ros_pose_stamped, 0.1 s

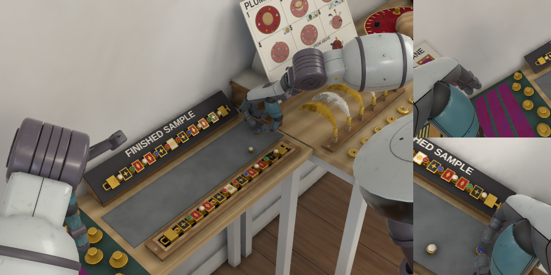R 741 -351 803, -1 11 -99, 100 4 0, 11, tips 24 36 133, 26 81 136, 9 54 93. L 641 321 1079, 0 0 -100, -100 0 0, 119, tips 22 14 152, 30 -130 154, 6 -130 154. Base. Camera 72 514 1689, 55 -53 -64, -72 -69 -5
right_pose: {position: {x: 0.7408, y: -0.3513, z: 0.8027}, orientation: {x: -0.691, y: -0.721, z: -0.038, w: 0.041}}
right_gripper: {position: 0.0110}
right_thumb: {thumb_x: 0.0243, thumb_y: 0.0360, thumb_z: 0.1333}
right_index: {index_x: 0.0260, index_y: 0.0806, index_z: 0.1357}
right_middle: {middle_x: 0.0088, middle_y: 0.0541, middle_z: 0.0926}
left_pose: {position: {x: 0.6409, y: 0.3214, z: 1.0793}, orientation: {x: -0.707, y: 0.707, z: 0.000, w: 0.000}}
left_gripper: {position: 0.1190}
left_thumb: {thumb_x: 0.0215, thumb_y: 0.0136, thumb_z: 0.1519}
left_index: {index_x: 0.0299, index_y: -0.1296, index_z: 0.1536}
left_middle: {middle_x: 0.0058, middle_y: -0.1301, middle_z: 0.1545}
base: {forward: 0.0000, left: 0.0000, turn_left: 0.000}

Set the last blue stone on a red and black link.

right_pose: {position: {x: 0.7473, y: -0.3493, z: 0.7894}, orientation: {x: -0.692, y: -0.720, z: -0.038, w: 0.040}}
right_thumb: {thumb_x: 0.0243, thumb_y: 0.0360, thumb_z: 0.1339}
right_index: {index_x: 0.0260, index_y: 0.0796, index_z: 0.1357}
right_middle: {middle_x: 0.0088, middle_y: 0.0539, middle_z: 0.0918}
left_pose: {position: {x: 0.6414, y: 0.3215, z: 1.0789}, orientation: {x: -0.707, y: 0.707, z: 0.000, w: 0.000}}
base: {forward: 0.0000, left: 0.0001, turn_left: 0.000}
